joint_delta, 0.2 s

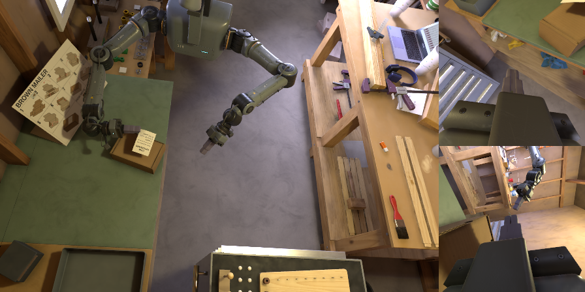R joints 82 34 -93 49 0 87 -8, 644 -144 1017, -21 98 0, 1 0 100, 0. L joints 111 50 -105 97 -38 -1 79, 680 176 1022, 66 -45 -60, -73 -57 -37, 0. Torso joints 274. Base. Camera 1244 166 2238, -45 6 -89, -17 97 15

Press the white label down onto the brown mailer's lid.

R500499500498500502500501 L500500500501501499500501 B507513472
